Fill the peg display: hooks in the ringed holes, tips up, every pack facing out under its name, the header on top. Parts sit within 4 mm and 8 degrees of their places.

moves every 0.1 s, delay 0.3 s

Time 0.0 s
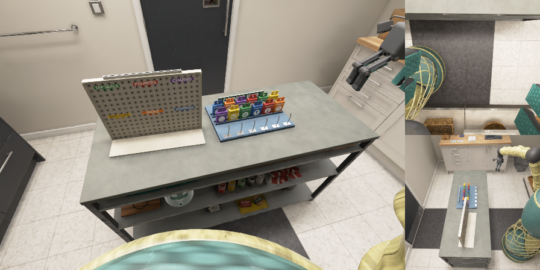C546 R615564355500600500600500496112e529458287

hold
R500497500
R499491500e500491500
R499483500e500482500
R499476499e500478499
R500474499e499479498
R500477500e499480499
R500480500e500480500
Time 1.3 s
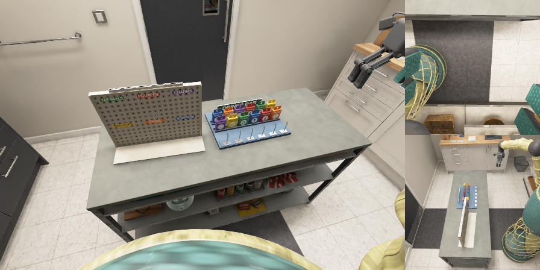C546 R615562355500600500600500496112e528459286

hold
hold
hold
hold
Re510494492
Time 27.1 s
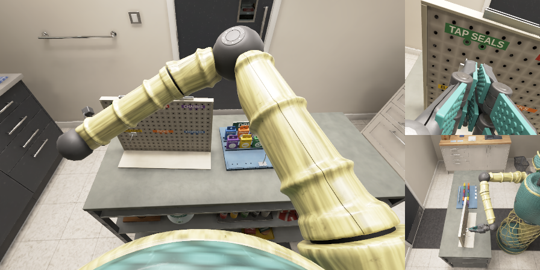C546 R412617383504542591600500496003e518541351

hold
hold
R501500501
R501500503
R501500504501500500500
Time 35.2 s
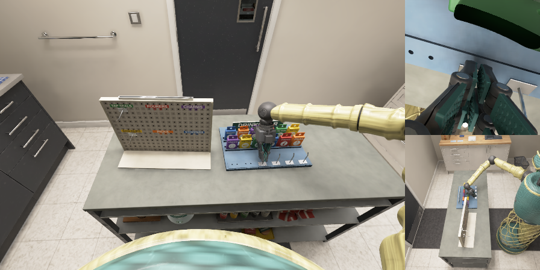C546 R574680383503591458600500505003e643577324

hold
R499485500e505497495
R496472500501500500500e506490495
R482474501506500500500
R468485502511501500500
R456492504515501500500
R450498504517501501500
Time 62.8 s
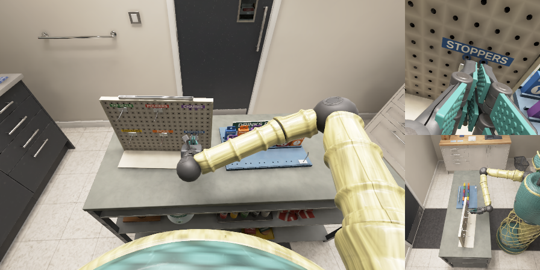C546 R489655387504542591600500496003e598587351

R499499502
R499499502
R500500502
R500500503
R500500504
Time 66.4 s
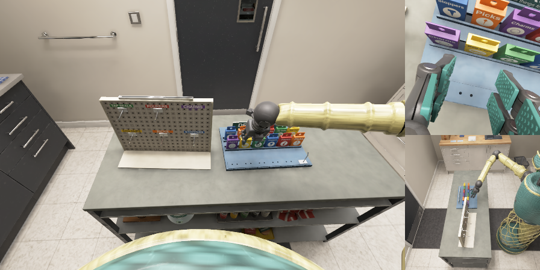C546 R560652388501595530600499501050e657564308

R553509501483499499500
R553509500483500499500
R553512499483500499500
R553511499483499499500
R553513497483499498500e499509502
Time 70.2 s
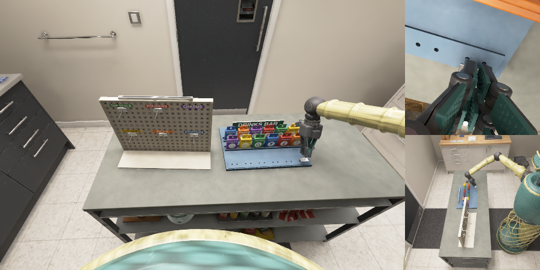C546 R626673386502591459600500505003e659572304

R449481498516501501500
R448481497515501501500
R447481496515501501500
R448481497515501501500e500496500
R448481497515501501500
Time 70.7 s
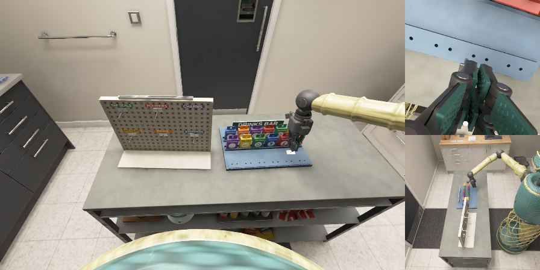C546 R600659385502599487600498504003e664565298

R449482496515500501500
R449481496514500501500
R448481496515501501500e488495516
R448481496516501501500e487497518
R449481496518500501500e486496519
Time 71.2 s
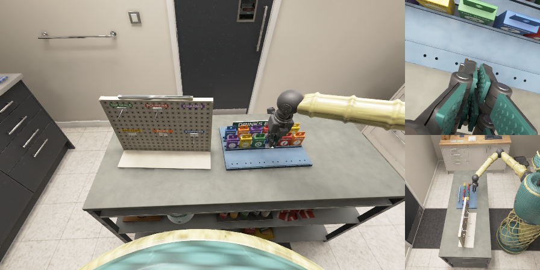C546 R572649383502599515600498502003e661561302

R450481495519500500500e480496524
R449480495518501500500e476497528
R449480495518501501500e471497531
R449481495518500501500e467498533
R449480494518500500500e463499536
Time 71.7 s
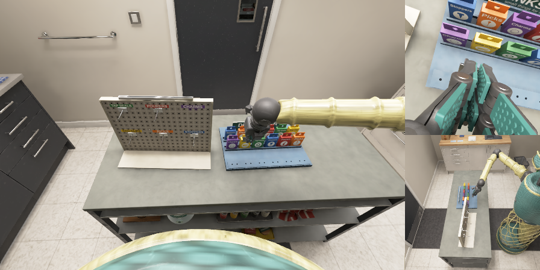C546 R544639381502589546600498500003e651559315

R449480494517501500500e457500538
R449480495517501501500e453499537
R449481494517501500500e448499537
R450480493517501500500e443498535
R451480495517501500500e441498532
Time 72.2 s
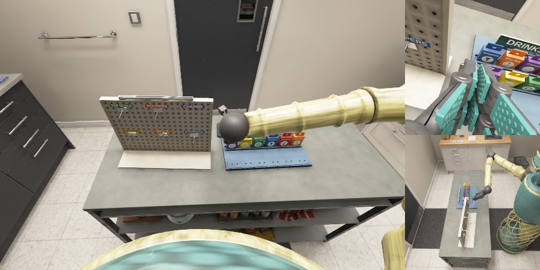C546 R519629379502572570600499498003e634558331

R458483503515500500500e448498524
R467487513512500500500e461497517
R483493520e480497507
R495498523502500500500e498498501
R501499515
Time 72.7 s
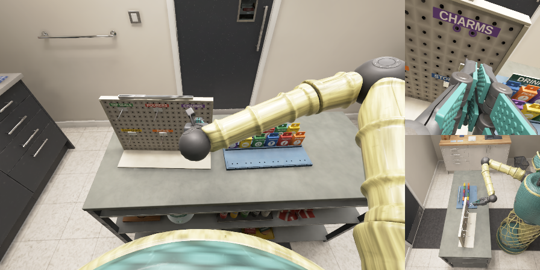C546 R492617378503545589600500496003e601556350

R501499505
hold
hold
hold
R500500501
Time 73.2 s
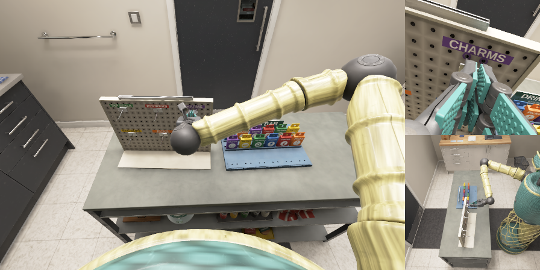C546 R489617386504542591600500496003e600556350

R500499502
R499499503
R499500503
R500500502
R500500502
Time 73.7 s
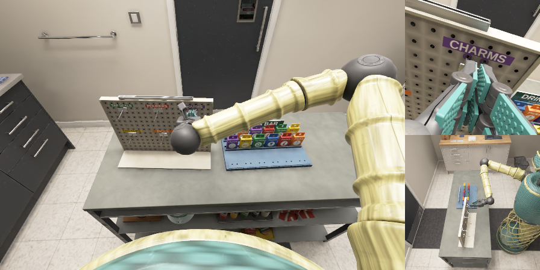C546 R489617386504542591600500496003e600556350

hold
R500500501
R500500501
R500500502
R500500503
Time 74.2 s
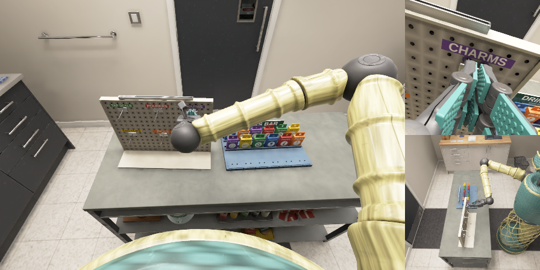C546 R489617388504542591600500496003e600556350

R500500505
R500500505
R500500505
R500500504
R499500503
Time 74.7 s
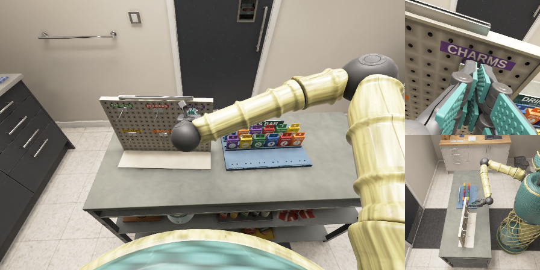C546 R489617389504542591600500496003e601556350

R499500502
R500500502500500500516
hold
hold
hold
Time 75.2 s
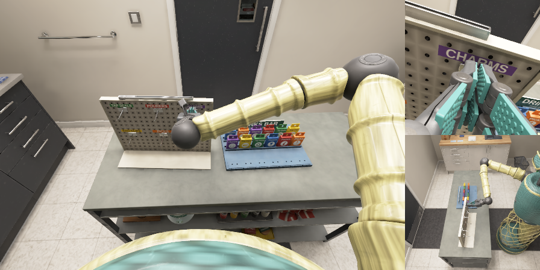C546 R489617391504542591600500496003e601555350

hold
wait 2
R499493487e501500500
R500487473500500500503e500496499
R504485463e502493499
R510488463500500500516e506493497
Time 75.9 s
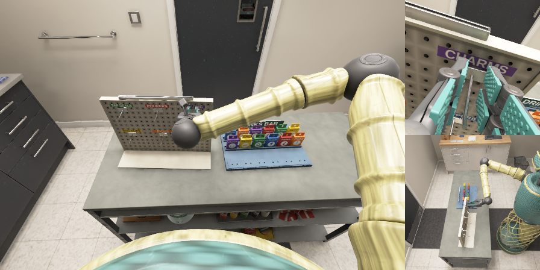C546 R489616389504542591600500496022e601555350

R523502482501499500500e522500491
R536520502501499500513e537509485
R542529513501499500500e544515481
R540532513501498500507
R536535512
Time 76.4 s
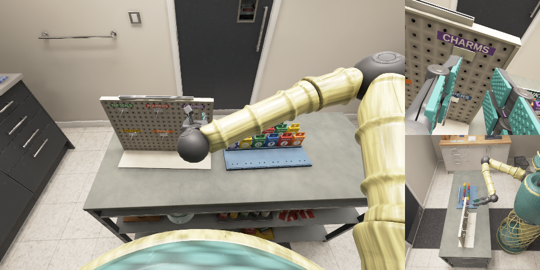C546 R499615378502541591600500497049e611555346

R533535512501498500500e533518481
R532537512e532521481
R533539512501498500500e528521481
R532540512501498500500e525519482
R530539511501498500500e522517483
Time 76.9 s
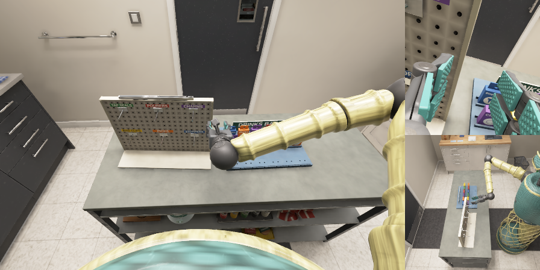C546 R517632384499540592600500501056e627562337

R528540511501498500500
R527540511500498500500
R521530509e514514488
R514522505500499500500e509514491
R507512502
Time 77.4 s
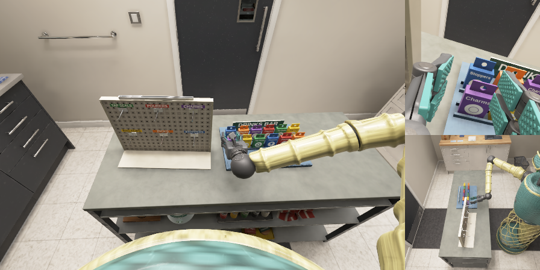C546 R535656391496538593600500504056e641574326

hold
hold
hold
R499499512
R499499524
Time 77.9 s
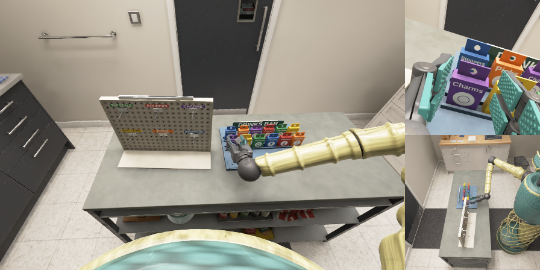C546 R539662393495538593600500505056e643578324

R499499527
R499498524e496497504
R499498514
R500499504501500500500
hold
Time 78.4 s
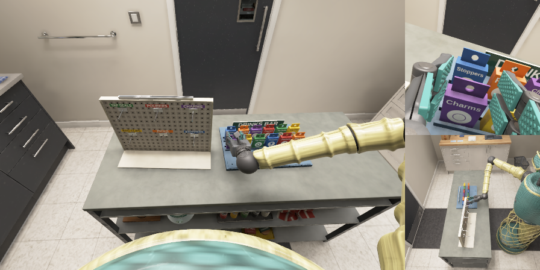C546 R539662403495538592600500505056e641576326

R499500499500499499486
hold
R499499500500500500500
hold
hold
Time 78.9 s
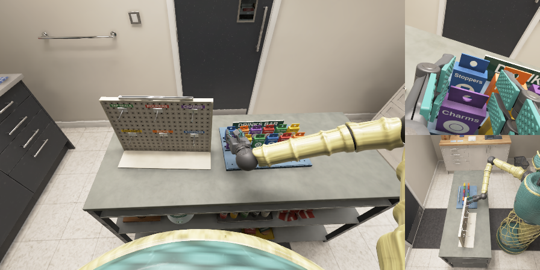C546 R539662404495537593600499506043e640576326

hold
R499485499
R496469496
R486463486500501500500e499481501
R475466475499502500500e492488507
R468468470498502500500
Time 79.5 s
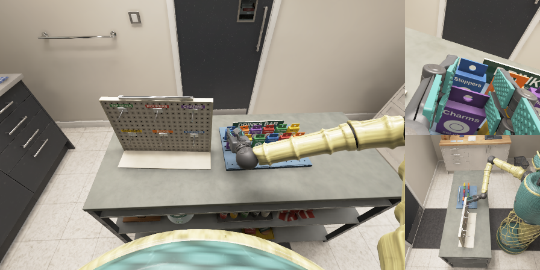C546 R538656404495537593600500506043e641572326

R466469469499502500500
R466471469499503500500
R465471469499503500500e469490522
R464471471498503500500e467491522
R463471472498503500500e463490523
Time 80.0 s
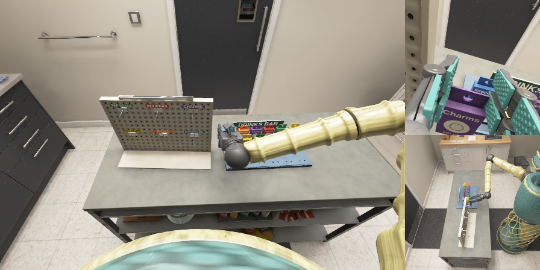C546 R522638388498539592600500502043e632564333

R462471474e458488523
R460471478499502500500e456490522
R456472487499502500500e453490522
R456475497499502500500e454490520
R469483510e469492511
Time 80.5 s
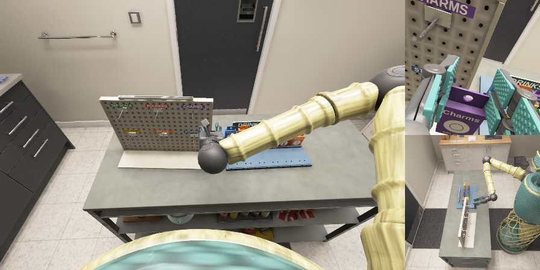C546 R502622374502542591600500498043e612558345

R485493517e487496503
R496497513e497499500
R500499505
hold
hold
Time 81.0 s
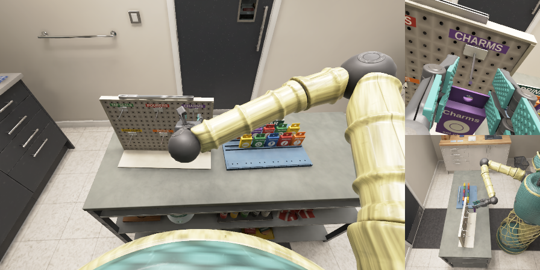C546 R488614378504543590600500496043e599554350

hold
hold
R501500500
R501500499
hold
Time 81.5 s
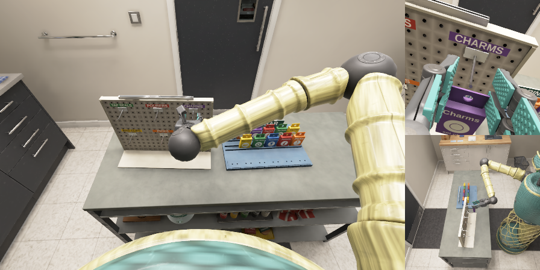C546 R488614378503543590600500496043e599555350

hold
hold
R500501506500500499500
R500502512
R500502513
R500503511
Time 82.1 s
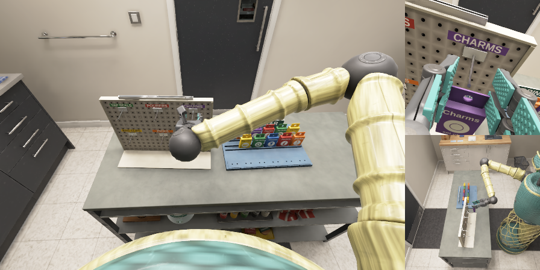C546 R489614378503543590600500496043e600555350

R500503511501500500500
R500504512e502505500
R499503514502500500500e502505501
R500501516503500500500e501503500
R500500515504500500500
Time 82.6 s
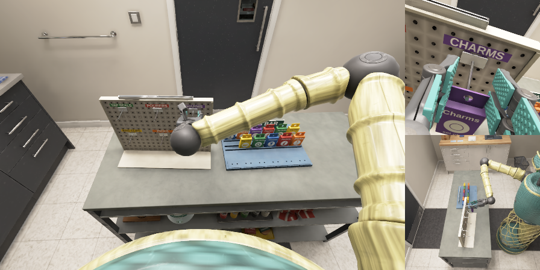C546 R489616385504542591600499496043e600555350

R500500514505500500500
R500499511
R500500507502499500500
R500500504
R500501502501500500513
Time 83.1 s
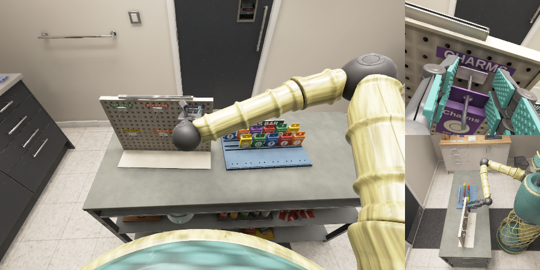C546 R489617393504536593600500496043e600556350

R500502501
hold
hold
hold
hold
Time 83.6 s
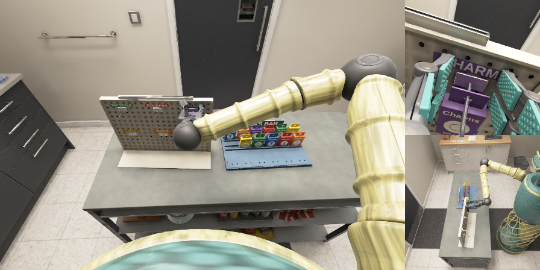C546 R489617395503535594600500497056e600556350

hold
hold
R499499499
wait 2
R499500500
hold
R500499498
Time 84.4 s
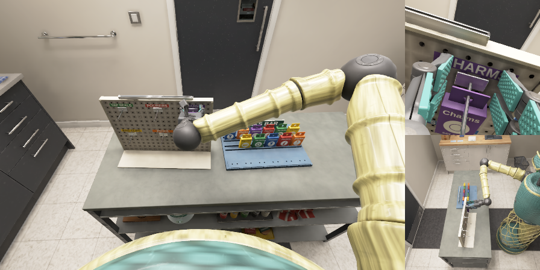C546 R489617395503535594600500496056e600556350

R499493486498500500500
R499487472497500500500
R499482459496500500500e500489500
R503482455495500500500e503491499
R519498469e519498494
R536515486499500500500e535507486
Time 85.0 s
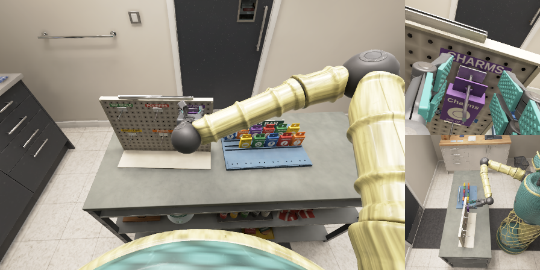C546 R489613384503538592600500497056e600553350

R545526499500499500500e545512481
R546530504500498500500e549515477
R544531507
R542532509501499500500
R542532511501499500500e540515474
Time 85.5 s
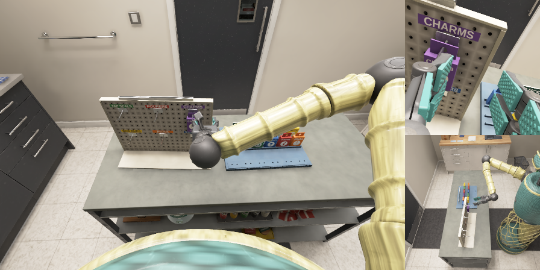C546 R504619376502541591600500498056e612556344

R542534512500498500500e539516472
R541534513501498500500e538517471
R539533514e533515473
R538533515501498500500e529514473
R538533516e527512474
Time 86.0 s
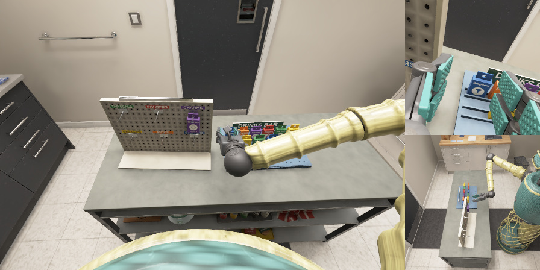C546 R530640382499539592600500502056e639566327

R538535516500498500500e524514475
R536533516
R529528513501499500500
R520519510501499500500
R510509505
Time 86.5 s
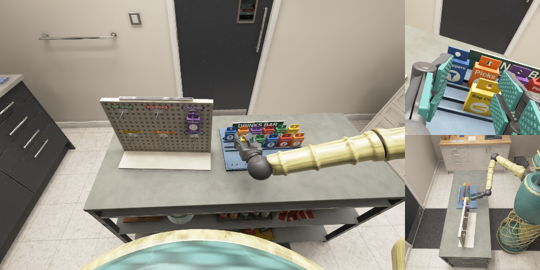C546 R549656390496538592600500504056e651572316

R503502501
hold
hold
hold
hold
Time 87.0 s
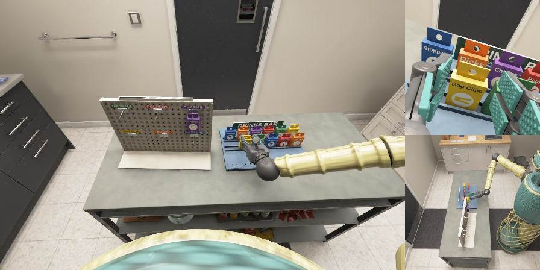C546 R557663394495537593600500505056e655575311

R499499512
R498499523500500500497
R498499527e492499509
R498499523
R499499513
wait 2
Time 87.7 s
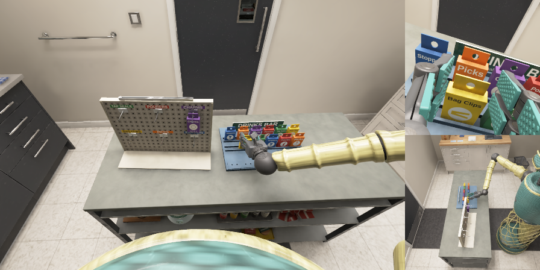C546 R556663403495537593600500505053e652573314

R499500499500500500488
hold
hold
hold
hold
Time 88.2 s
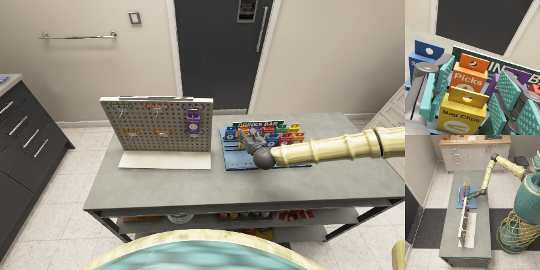C546 R556662405495537593600500505045e652573315

R500499500
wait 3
R498485499
R494473496
R481476485e495492504
R466488474500501500500e487501515
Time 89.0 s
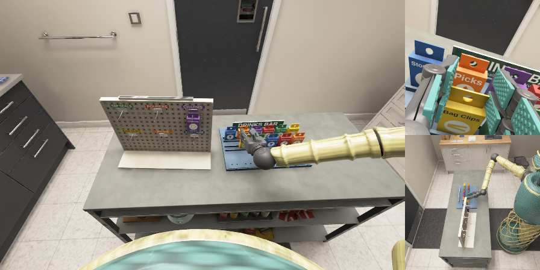C546 R556660405495537593600500505043e652572314

R458496470499501500500e479506525
R456500471e473510528
R455501471500501500500e468513530
R454500472500501500500e464511532
R453501474499501500500e460513532
